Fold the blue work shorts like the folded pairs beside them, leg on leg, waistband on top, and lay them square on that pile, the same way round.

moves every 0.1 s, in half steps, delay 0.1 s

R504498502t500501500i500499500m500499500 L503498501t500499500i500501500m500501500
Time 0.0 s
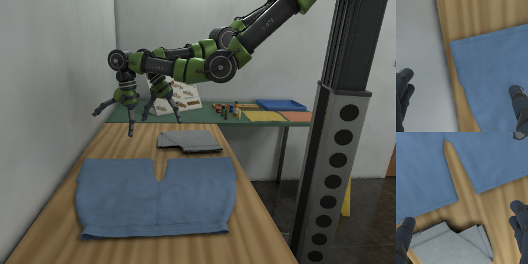C520 R467579505500600500401500517126t500425646i512574647m488574647e528501539 L424579486453588508587548485126t500575645i512426647m488426647e521521470

R505502497498494504500t500509500i500491500m500491500 L502500489501494502500t500491500i500509500m500509500
R505508490494488509500t500512500i500488500m500488500 L502504470500484504500t500488500i500512500m500512500
R507514481490480514500t500511500i500489500m500489500 L505510452502476506500t500489500i500511500m500511500
R508516479488478515500t500510499i500490499m500490499 L508512445502472506500t500489500i500511500m500511500
R507516477488476515500t500511500i500489500m500489500 L509510443503470505500t500489500i500511500m500511500
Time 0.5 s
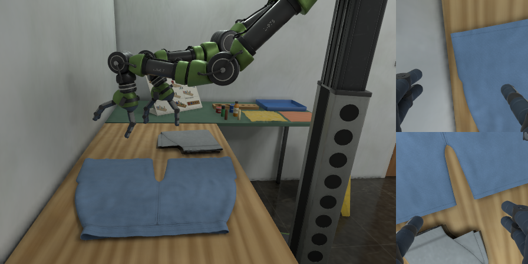C520 R467582502494600495400494507104t500439646i512560647m488560647e531506538 L424581478450586503586550497104t500561646i512440647m488440647e524524467

R507516477490476514500t500511500i500489500m500489500 L509510443503470505500t500489500i500511500m500511500
R508516479490474514500t500512500i500488500m500488500 L509510443503470505500t500489500i500511500m500511500
R508514479491474515500t500511500i500489500m500489500 L511510443502470506500t500489500i500511500m500511500
R511514479491474515500t500511500i500489500m500489500 L514512444502470506500t500489500i500511500m500511500
R512512478491474515500t500511500i500489500m500489500 L516510443502470506500t500489500i500511500m500511500
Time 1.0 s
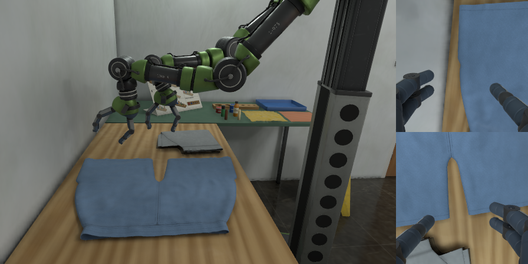C520 R467586496485598485402483488070t500456646i512543647m488543647e537512538 L426583465447584492582554518071t500544646i512457647m488457647e528528462

R515512479490472514500t500504500i500497500m500497500 L519510443503468505500t500497500i500502500m500502500
R515512479490470514500t500513498i500490499m500490499 L520508442503468505500t500489498i500509499m500509499
R517510478491470515500t500503499i500498499m500498499 L522510441503468505500t500498500i500502500m500502500
R519510478491470515500t500512498i500490499m500490499 L522510441503468505500t500488498i500509499m500509499
R520510480491470515500t500497500i500501500m500501500 L525512442505466504500t500499500i500501500m500501500
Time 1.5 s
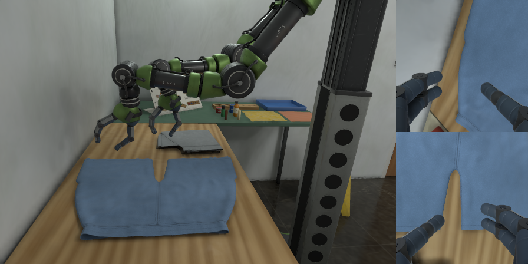C520 R470588491479594473410471468049t500468645i512533646m488533646e543519538 L430586451447583481573556539052t500534645i512465647m488465647e534531457

R523510481492468514500t500497501 L528510442506466506500t500501500
R523510481492468514500 L532510442504464507500
R526510481492466514500 L535510443503464505500
R529510482492466514500 L535510443505464504500
R530508484492464514500 L537512443505464504500
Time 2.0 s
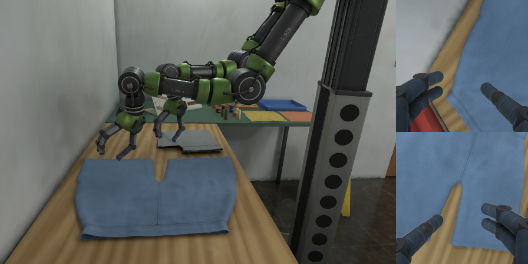C520 R475591485477590462425459448053t500465646i512534646m488534646e551525539 L437589437451582470557556560052t500535645i512466646m488466646e540535454

R533508484495464515500 L541512446506462506500
R534510486495464515500 L542512447506462506500
R535510485495462515500 L545510448506462506500
R537510488495462515500 L545510448508462505500
R539508490495460515500 L549512450508462505500
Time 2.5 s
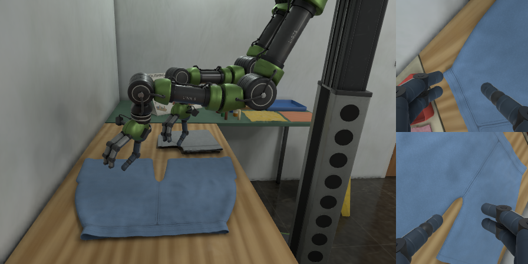C520 R482593482480585452448449431053t500465646i512535646m488535646e559531541 L446592424458582461535554576052t500535645i512466646m488466646e548539451

R542508492497460514500 L550512452508460505500
R543510494498460515500 L552512455508460505500
R544510496500460514500 L553512457508460505500
R544510498500460514500 L556512458508460505500
R547510499500458514500 L555512460509460504500
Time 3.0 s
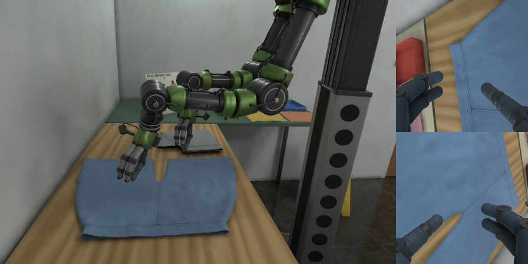C520 R492596480487583446478444420053t500465646i512535646m488535646e567536544 L458596413468583455507550587052t500535645i512466646m488466646e557541450

R549512502501458513500 L557512464509460504500
R548512505501458513500 L559512465509460504500
R546512506502458515500 L559512470510460505500
R549512510504458514500 L558512473510460505500
R548512512504460514500 L558510475510460505500
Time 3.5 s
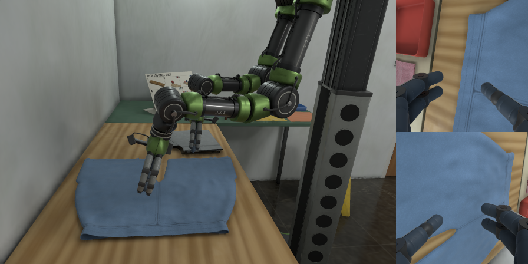C520 R502599480496583444512445417053t500465646i512535646m488535646e576540548 L471599405480586454478542588052t500535645i512466646m488466646e565544451

R546510513504460514500 L557510478510460505500
R547512515506458513500 L558510480510460505500
R547512518507458515500 L558512483512460504500
R546512521509460514500 L555510486512462504500
R543512523509460514500 L556510488512462504500
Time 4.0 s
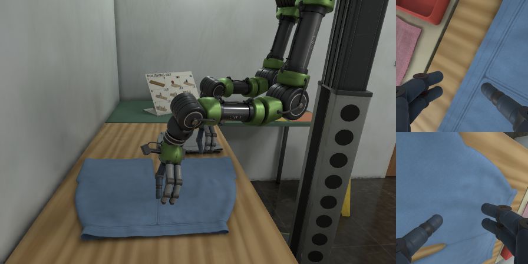C520 R513602484505586449543452424053t500465646i512535646m488535646e585543554 L483602401491590458450533580052t500535645i512466646m488466646e573545453

R541512524509462514500 L556508491510462505500
R539512525509462514500 L552508493511462507500
R539510525509462514500 L551508494513464506500
R539510528510462512500 L548508498513464506500
R537510529511464514500 L547508499513466506500
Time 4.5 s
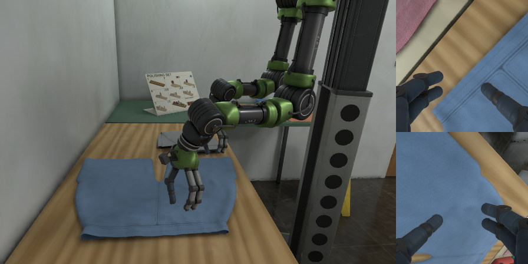C520 R522605489510590458569463438053t500465646i512535646m488535646e593545559 L495604399498594466427522565052t500535645i512466646m488466646e580546456

R533508529511464514500 L545506500511466507500
R533508529511464514500 L546506502511466507500
R531506530513466513500 L543504504513466506500
R529506531513466513500 L541504505513466506500
R526506533513468513500 L539502506513468506500
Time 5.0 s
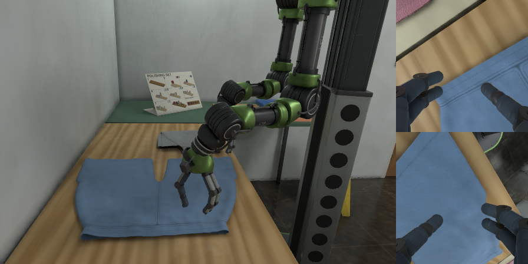C520 R529607496511595470587476457053t500465646i512535646m488535646e600546565 L505606399502597475411513544052t500535645i512466646m488466646e586546460

R525504532513468513500 L538502507511468507500
R522502531513468513500 L536502508511470507500
R522502531513468513500 L534502509511470507500
R520500532513470513500 L531500509511470507500
R519500533513470513500 L531500509513470506500
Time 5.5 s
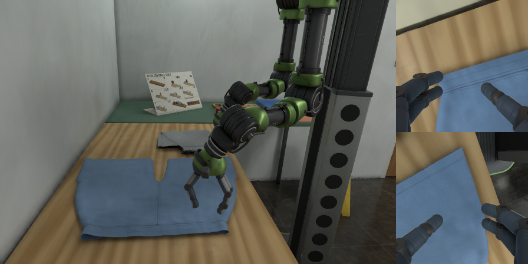C520 R533607503507598482597489478053t500465646i512535646m488535646e606546572 L512607401501599485403504522052t500535645i512466646m488466646e591545465

R516498533515470512500 L530500510513472506500
R515496531515472512500 L528498511511472507500
R515496531516472514500 L528498511513472509500
R513494532516472514500 L526496512513472509500
R513494532516472514500 L524496511513472509500
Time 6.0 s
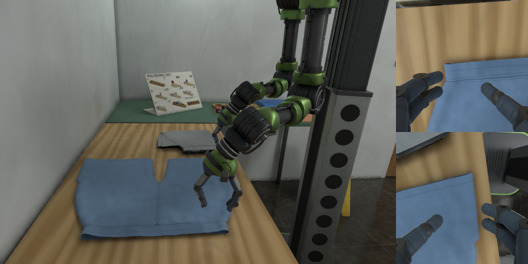C520 R536607511500600495600501501053t500465646i512535646m488535646e611545578 L518607403497600496400497500052t500535645i512466646m488466646e594545471

R509494525512480511500 L518496510509478506500
hold
hold
hold
L502502499
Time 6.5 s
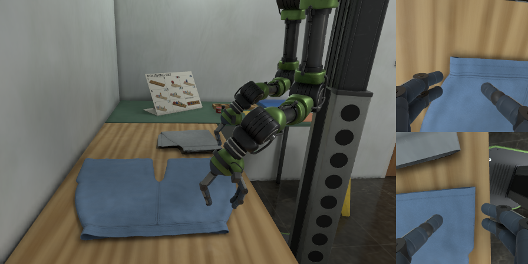C520 R537606514495600500599505510053t500465646i512535646m488535646e614544581 L521606405495600499401495490052t500535645i512466646m488466646e596544473

R503510501 L503510501
R506520501499500498500 L503520501
R506528501 L506528501
R506532501 L506532501501500497500
R504536500501500497500 L504534500
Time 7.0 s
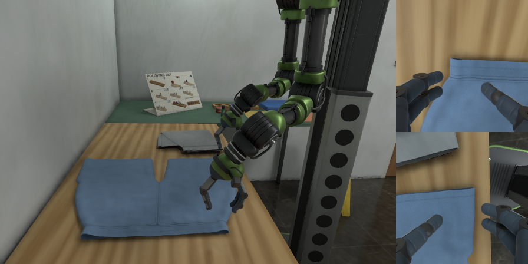C520 R537611514496600499599504509053t500465646i512535646m488535646e613544581 L521611405495600500401495490052t500535645i512466646m488466646e595544473

R504538500 L504536500
R504538500 L504536500499500498500
R503536501 L504536502
R503532501 L504532502
R503528501499500498500 L504530502501500497500
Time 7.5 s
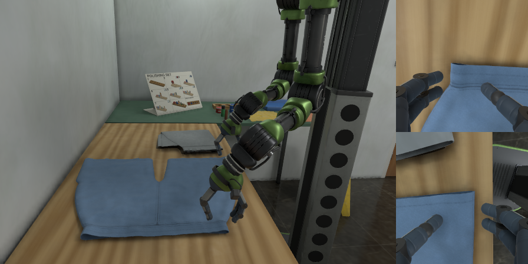C520 R538619514497600500600503509053t500465646i512535646m488535646e612545579 L522619405497600499401497490052t500535645i512466646m488466646e594544472

R503524501 L503524501
R503522501501500497500 L501522502
R501518502 L500516500
R500514500 L500514500
R501510502 L500510500
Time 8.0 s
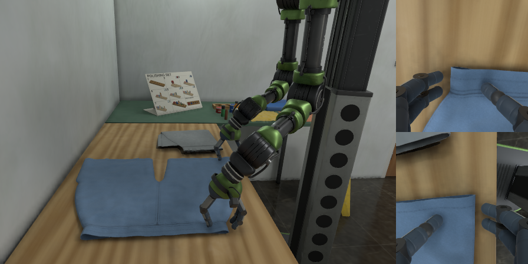C520 R538624514498600500600502510053t500465646i512535646m488535646e611545578 L522624405498600500400498490052t500535645i512466646m488466646e593545470

R503508501 L503508501
hold
R502502499 L503502501
R500502500
L501502502
Lt500501501
hold
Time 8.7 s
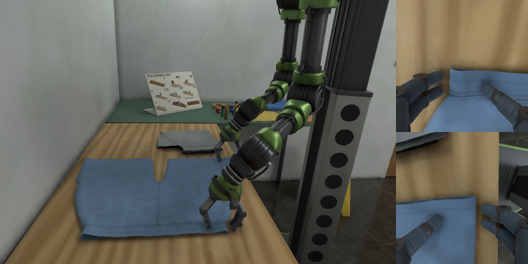C520 R538625514498600500600502510053t500465645i512535646m488535646e611545578 L522625405498600500401498490052t500535646i512466646m488466646e593545470

hold
Rt500505500i500495500m500495500 Lt500495500i500505500m500505500
hold
Rt500505500 Lt500495500
R503502501t500505500i500495500m500495500 Lt500495500i500505500m500505500
Rt500505500i500496500m500496500 Lt500495500i500505500m500505500
Rt500505500i500496500m500496500 Lt500495500i500505500m500505500
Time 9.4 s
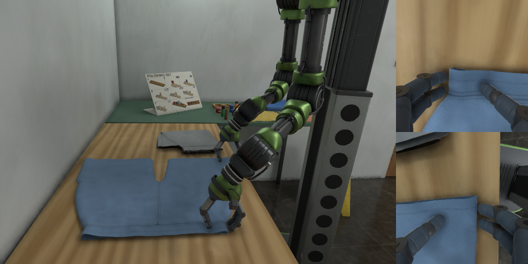C520 R538625514498600500600502510043t500469646i512529646m488529646e611545578 L521625405497600500401497490043t500532646i512472646m488472646e593545470

Rt500505500i500496500m500496500 Lt500495500i500505500m500505500
Rt500505500i500496500m500496500 Lt500495500i500505500m500505500
Rt500505500i500496501m500496501 Lt500494500i500505500m500505500
Rt500506500i500496501m500496501 Li500505500m500505500
Rt500506500i500495500m500495500 Lt500497500i500505500m500505500
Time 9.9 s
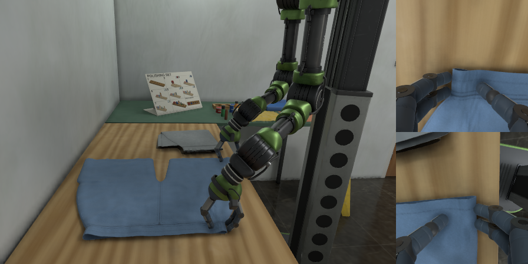C520 R538625514498600500600502510033t500473646i512523647m488523647e611545578 L521625405497600500401497490032t500527646i512479647m488479647e593545470

Rt500506500i500494500m500494500 Lt500500499i500505500m500505500
Rt500506500i500494500m500494500 Li500505500m500505500
Rt500506500i500494500m500494500 Li500505500m500505500
Rt500501500i500494500m500494500 Li500505500m500505500
Rt500500499i500494499m500494499 Lt500501501i500505500m500506500
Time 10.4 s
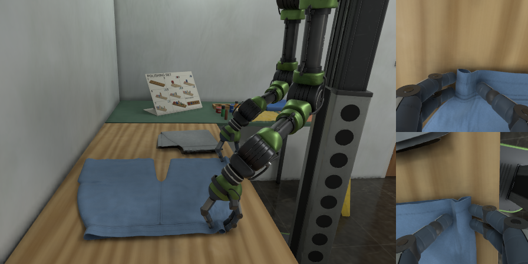C520 R538625513498600500600502510020t500479646i512516647m488516647e611545578 L522625405498600500401498490026t500528645i512485647m488485647e593545470

Ri500494499m500494499 Li500506500m500506500
Ri500494500m500494500 Li500506500m500506500
Ri500495500m500495500 Li500506499m500507499
Ri500495500m500495500 Li500506499m500507499
Rt500500501i500494500m500494500 Li500506500m500507499
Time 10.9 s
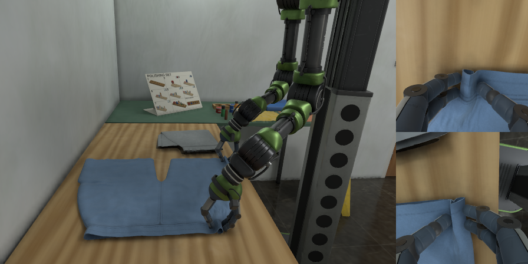C520 R538625514498600500600502510013t500477645i512508647m488508647e611545578 L522625405498600500401498490019t500528646i512492647m488492647e593545470

Ri500495500m500494500 Li500505500m500506500
Ri500494500m500494500 Li500505500m500506500
Rt500506498i500496498m500495498 Lt500494499i500504498m500505498
Rt500517494i500489494m500488494 Lt500483495i500511494m500511493
Rt500525489i500483490m500483490 Lt500474491i500516491m500517490
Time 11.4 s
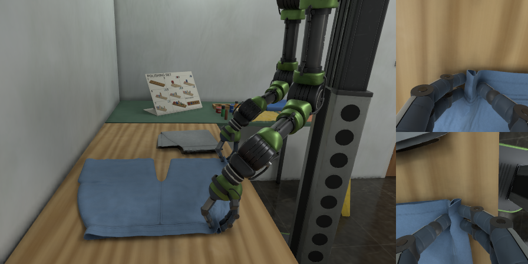C520 R538625514498600500600502510006t500478645i512501646m488502647e611545578 L522625405498600500401497490012t500527645i512499646m488498647e593545470

Rt500523489i500484491m500484490 Lt500476490i500515491m500516491
Rm500485491 Lt500480492
Rt500519492
Li500514493
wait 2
R504494502 L504496500i500514492
R507486503 L506492498
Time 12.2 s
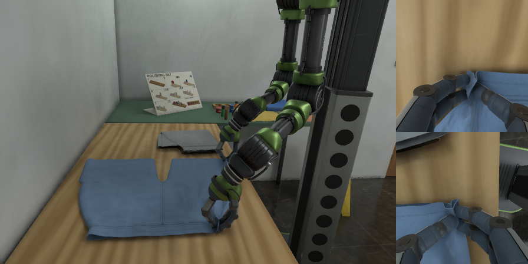C520 R538625514498600500600502510000t500485643i512499645m488499645e611545578 L522625405498600500400498490000t500520643i512502645m488502644e593545470

R507480503t500519491 L507488500
R508478502 L507486500m500514492
R508476502 L510484501
R509474504 L510484501499500498500
R509472504501500497500 L511482502
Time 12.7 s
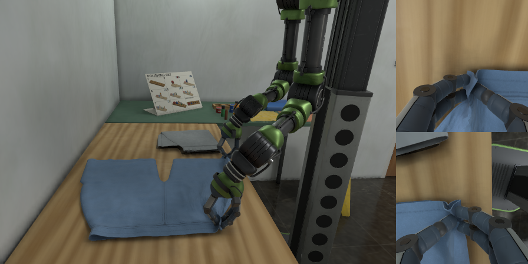C520 R540620514498600500600502510000t500486643i512499645m488499645e612545580 L523622405498600500400498490000t500520643i512502645m488502644e594544472

R510470501 L513482501
R510466501 L513480501502500499500
R511464502 L515480502501500497500
R511460502 L515478502
R513458501501500497500 L518478503
